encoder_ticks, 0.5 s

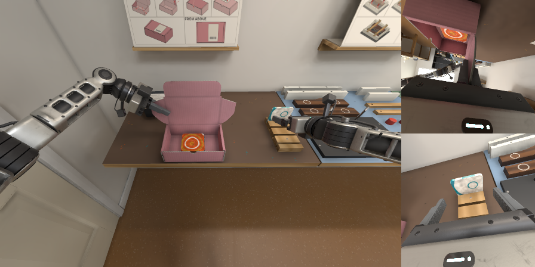R joints 65 71 -92 105 7 -32 -96, 559 -347 95, 87 3 -50, 3 -100 0, 110. L joints 60 34 -53 63 112 -75 -75, 555 124 133, 1 -82 -57, 100 1 1, 3. Torso joints 467. Base. Head 0 47. Camera 120 0 480, 68 0 -73, 0 -100 0
2790,2855,1006,3241,2125,1680,956,110,2728,2438,1440,2768,3324,1190,1193,3,467,0,0,2048,2048,2582

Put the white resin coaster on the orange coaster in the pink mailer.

2805,2754,975,3080,2118,1749,974,110,2728,2437,1439,2768,3324,1189,1193,0,467,0,0,2048,2047,2582
